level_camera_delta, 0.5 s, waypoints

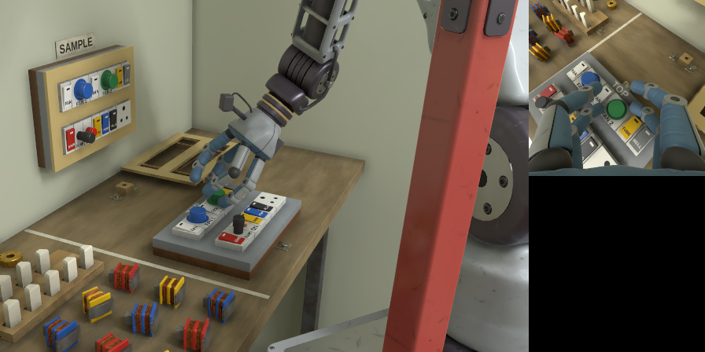R -65 417 897, -60 75 -29, -44 0 90, 39, tips 18 -28 146, 18 27 146, -18 28 146, -18 -28 147. Base. Camera 1265, 2 40 92, 100 -5 0

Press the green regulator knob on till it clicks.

R497493498510499479493t500505500i500496500m500495500r500505500 B500500500
